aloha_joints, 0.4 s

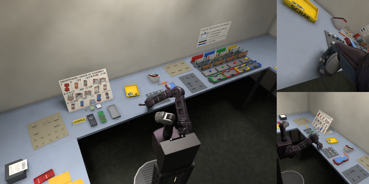R joints 126 12 -129 110 82 -70 124, 498 -37 817, 0 0 -100, 87 -50 0, 2, tips 14 27 90, 16 47 91, 6 37 55, -8 34 49, -18 34 45. Torso joints 459. Base. Camera -626 445 2276, 66 -22 -72, -31 -95 1
[2.205, 0.212, -2.255, 1.923, 1.423, -1.224, 2.165, 0.02, 0.014, 0.027, 0.090, 0.016, 0.047, 0.091, 0.006, 0.037, 0.055, -0.008, 0.034, 0.049, -0.018, 0.034, 0.045, 0.459, 0.000, 0.000, 0.000]

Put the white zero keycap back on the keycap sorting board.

[2.213, 0.214, -2.247, 1.918, 1.436, -1.230, 2.151, 0.00, 0.015, 0.031, 0.089, 0.016, 0.043, 0.090, 0.006, 0.038, 0.054, -0.008, 0.035, 0.049, -0.018, 0.035, 0.044, 0.459, 0.000, 0.000, 0.000]
